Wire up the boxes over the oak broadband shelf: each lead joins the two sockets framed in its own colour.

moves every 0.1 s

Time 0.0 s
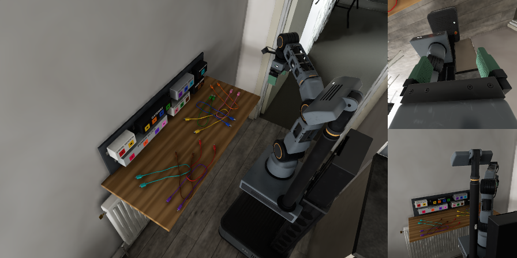C550 R601696495500600500563500578094e617671416

hold
B505500505
B516500517
B532501534
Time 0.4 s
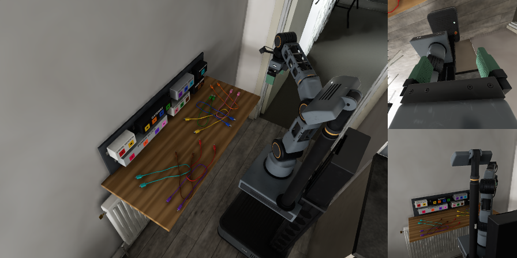C550 R596695497500600500561500579094e615671417

B546502550
R497501501 B555503559
R498500500 B557503560
B554503556
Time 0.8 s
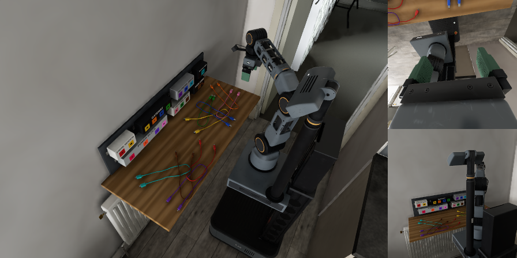C550 R565696504500600500547500588094e599671428

B546502546
B532501532
B516501515
hold
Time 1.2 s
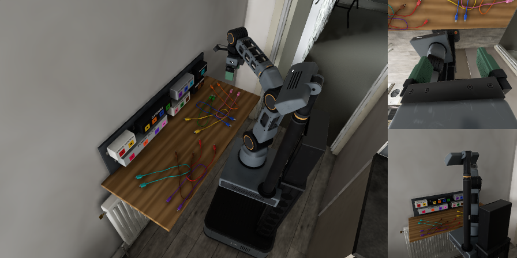C550 R548696505500600500540500592094e586671433

R503499500
hold
hold
hold
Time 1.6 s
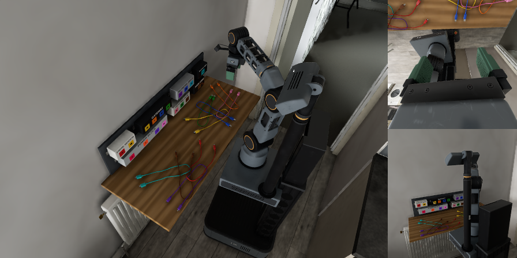C550 R549695505500600500540500592094e586671433

hold
hold
R501507506500503501460 B500500500
R502514513501507502460
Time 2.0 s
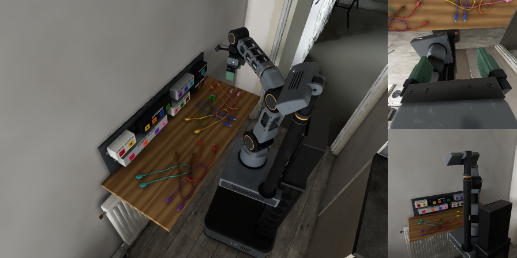C550 R550697507499600500542501591094e586671433

R503522521501511502460
R504527526502514503500
R504531529503517504460
R505532531503518504460
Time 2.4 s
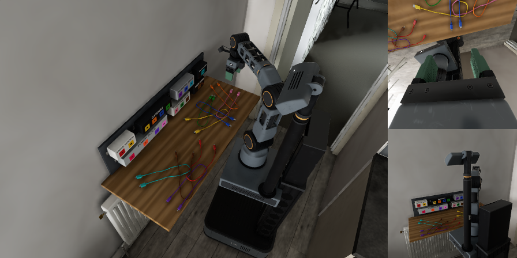C550 R551709518495600503561501579067e584671436

R505533532504518504460
R505533532504518503466
R505533531504518503500
R505533532504519503500
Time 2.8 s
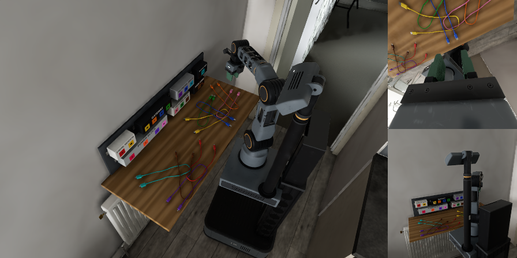C550 R553723531492599510579501561031e581670443

R505533533505519503500
R506533532505518502500
R506533532505518502500
R506533533505519502500
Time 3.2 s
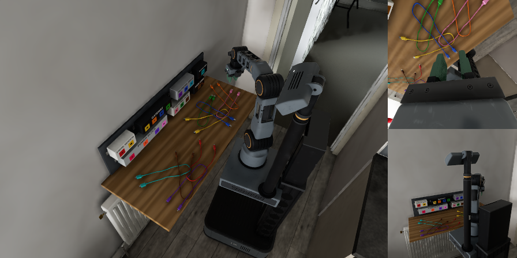C550 R556735542492598517591500541029e579671452

R506533532505519502500
R506533532505518501500
R506533532506518501500
R506533533506519500500
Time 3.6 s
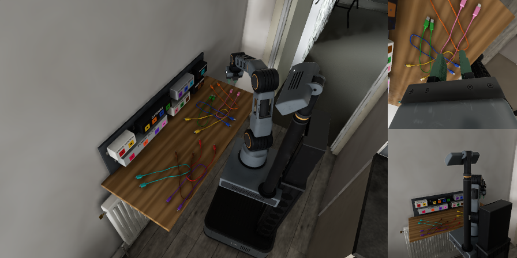C550 R559750557496596527599500512029e577673464

R506533532505519500500
R506533532505518500500
R506533533506518500500
R507532533506519499500
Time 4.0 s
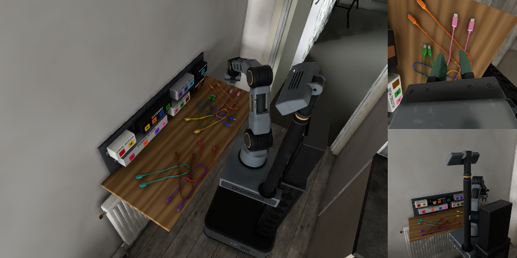C550 R562764570504594533599500486029e574678477

R507532532506519499500
R507532531505518498500
R506530528505517498500
R505527525505515498500
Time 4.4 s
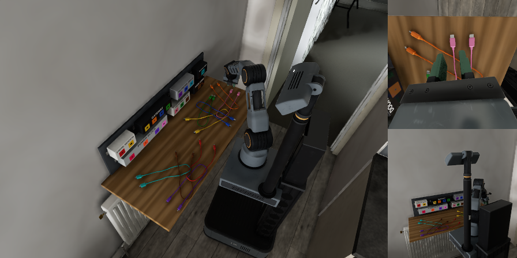C550 R565778582515592537592500461029e571687491

R503522519504511499500
R502516513502506499500
R501508507
hold
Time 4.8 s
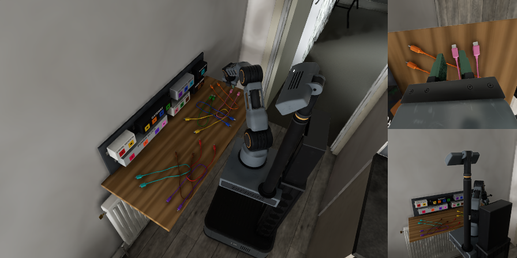C550 R565783587519591537589500454029e570692497

hold
hold
R500500500500501500500
hold
R500500500500500500500
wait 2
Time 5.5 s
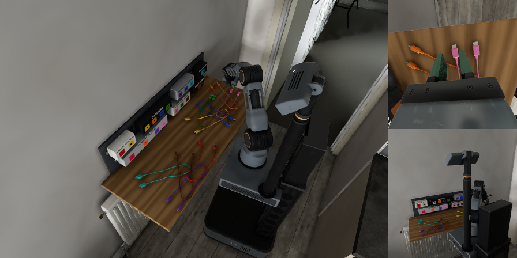C550 R565783587520591537589500454029e570692497

R500505498499499500497
R500511497499498501497
R500517496498498501500
R500518496498498501500
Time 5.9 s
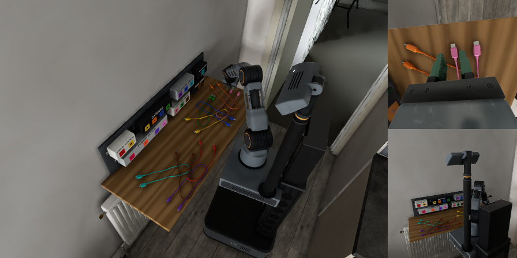C550 R565787586518591536590500456029e570693499

R500519497
R500518499499499501500
R500515499
R500512500
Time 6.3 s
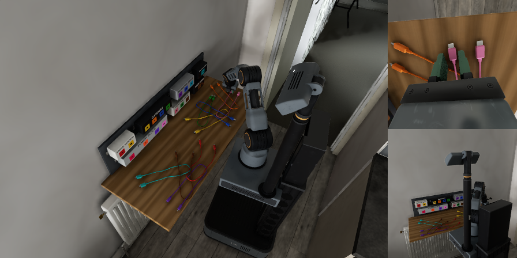C550 R565795585517592535590500457026e570696501

R500508500
R500505500
hold
R500502499
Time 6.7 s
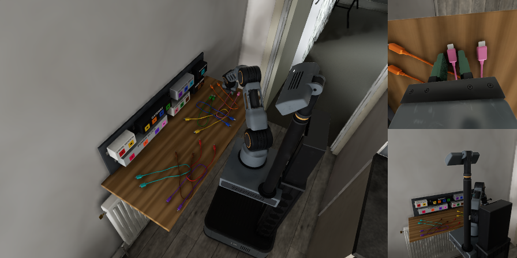C550 R565797585516592535590500457026e569697502

R500502499500500500474
hold
hold
hold
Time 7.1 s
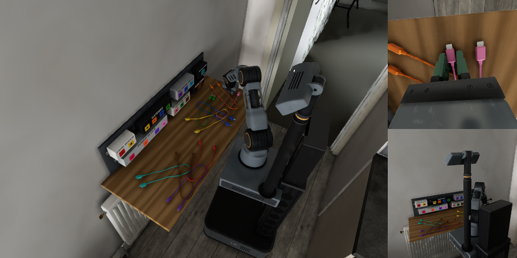C550 R566797585517592535590500457016e570697502

hold
R498502501
hold
hold
R499491501500499500500
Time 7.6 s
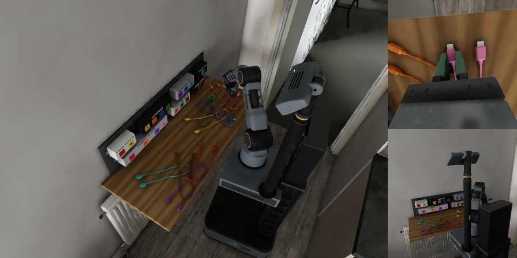C550 R566797585517592535590500457015e570697502

R499478500500498500500
R499463498500494500500
R498454495500490500500
R496447494500487500500
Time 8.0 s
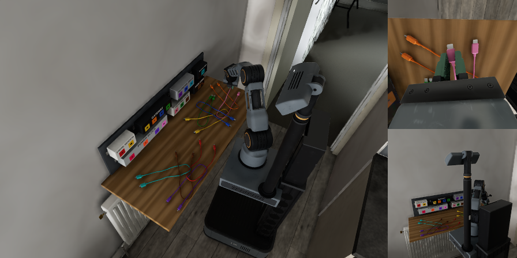C550 R565781584513592537594500467015e571691496

R495445492500486500500
R495444490500486500500
R495445489500486500500
R494444489500485500500
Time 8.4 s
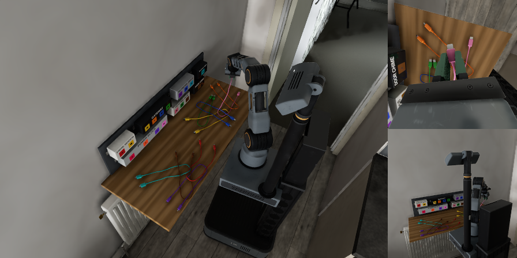C550 R563758580505592539599500487015e574681484

R494444488501485500500
R495445488501486500500
R495445489502486500500
R494444490508489500500
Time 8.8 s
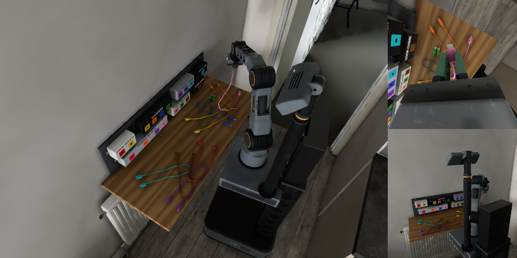C550 R560734575497591542600500507015e576676473

R494444491514492501500
R494443491518493502500
R495442492518493503500
R495442491518493503500
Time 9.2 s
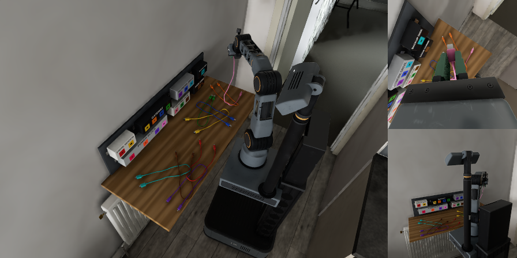C550 R558710572489577562599500517015e578672458

R494442491518493503500
R494442491518493504500
R494442491518493505500
R494442490518494505500
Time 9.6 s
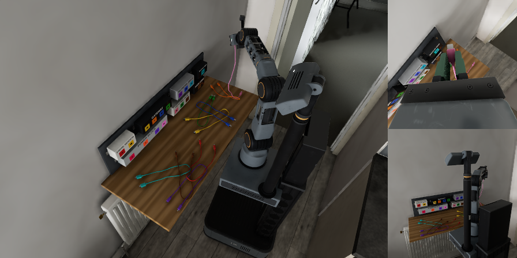C550 R556689569480561577597500526015e580671447

R494442490518494505500
R494441490518494506500
R494441490518494506500
R493442487517496506500
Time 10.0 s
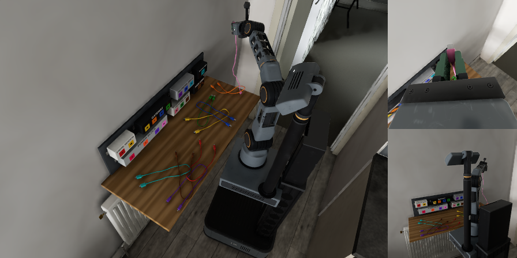C550 R553662564468534588594500534015e581671440

R491443484516497506500
R488448480515497506500
R487454477513497505500
R486466476508496503500
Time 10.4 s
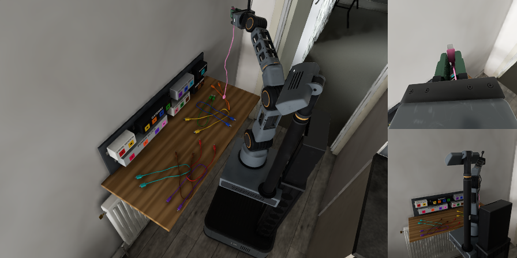C550 R549643557463516592593500537015e583671435

R487477479503496502500
R492489488
R497496496500499500500
hold
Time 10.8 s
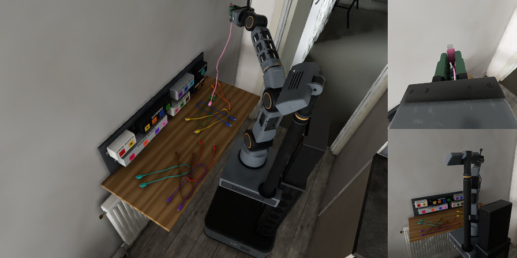C550 R546637551460513591591500541015e584671433

hold
hold
hold
hold
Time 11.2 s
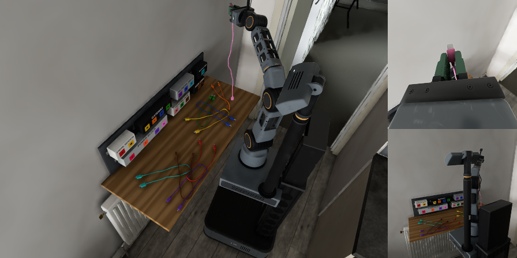C550 R546637551460513591591500541015e584671433

hold
hold
hold
hold
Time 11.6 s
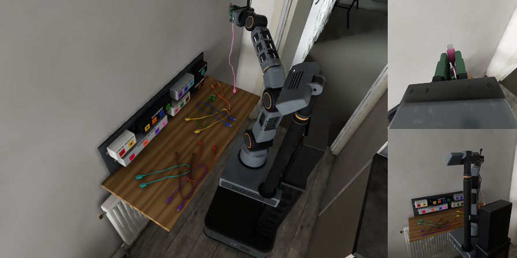C550 R546637551460513591591500541015e584671433

hold
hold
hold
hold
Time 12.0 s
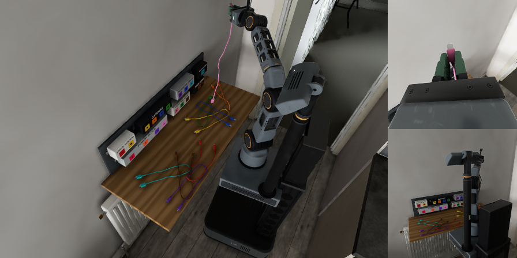C550 R546637551460513591591500541015e584671433

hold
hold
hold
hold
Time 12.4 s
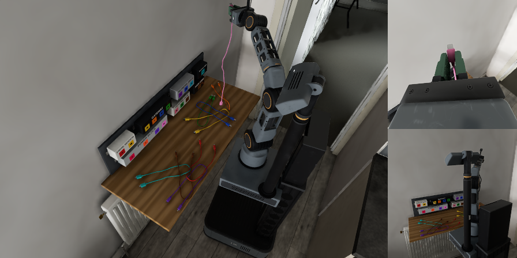C550 R546637551460513591591500541015e584671433

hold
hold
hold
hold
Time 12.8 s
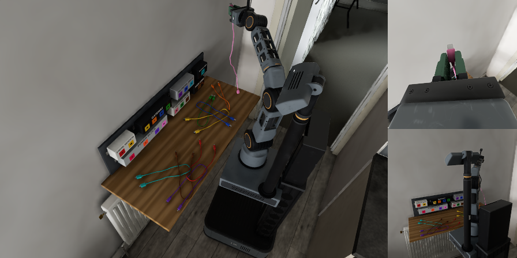C550 R546637551460513591591500541015e584671433

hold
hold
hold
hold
